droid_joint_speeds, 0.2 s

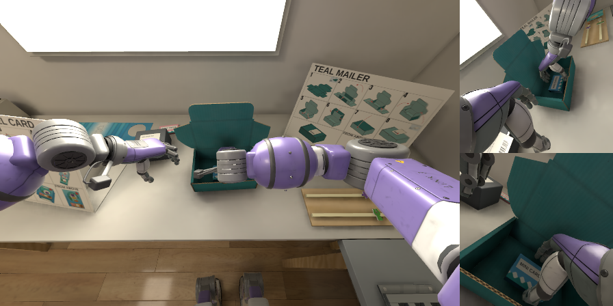R joints 80 27 -91 115 19 -88 90, 438 -7 840, 0 0 -100, 100 -1 0, 68, tips 15 5 125, 21 88 125, 4 88 125, -12 89 122. L joints 75 74 -68 131 65 -49 13, 396 179 930, 0 0 -100, -69 72 0, 70, tips 15 -4 124, 21 -89 125, 3 -90 125, -12 -90 122. Torso joints 452. Base. Camera 151 -5 1329, 59 -4 -80, -7 -100 0

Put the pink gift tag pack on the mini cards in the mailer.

[0.26, 0.06, 0.17, 0.28, 0.39, -0.27, -0.11, 0.28, 0.000, 0.000, 0.000, 0.000, 0.000, 0.000, 0.000, 0.000, 0.000, 0.000, 0.000, 0.000, 0.14, 0.21, 0.17, -0.18, 0.26, -0.07, 0.09, 0.25, 0.000, 0.000, 0.000, 0.000, 0.000, 0.000, 0.000, 0.000, 0.000, 0.000, 0.000, 0.000, 0.000, 0.000, 0.000, 0.00]
